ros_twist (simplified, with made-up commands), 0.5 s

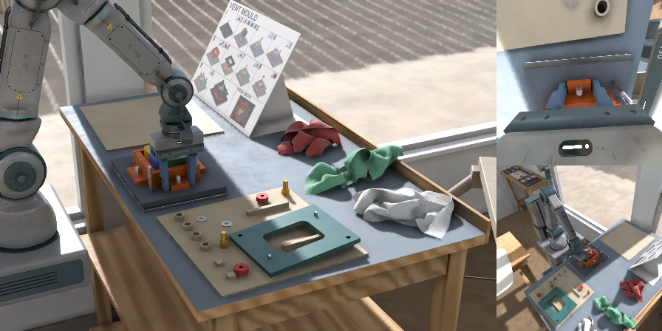R 406 -37 885, 0 1 -100, -100 1 0, 51. Base. Camera -124 -1539 1674, 38 82 -43, 91 -43 0

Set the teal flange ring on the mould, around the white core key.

twist: {linear: {x: 0.007, y: -0.015, z: 0.149}, angular: {x: -0.02, y: -0.01, z: 0.32}}
gripper: {position: 0.058}
cmd_vel: {linear: {x: 0.000, y: 0.000}, angular: {z: 0.000}}
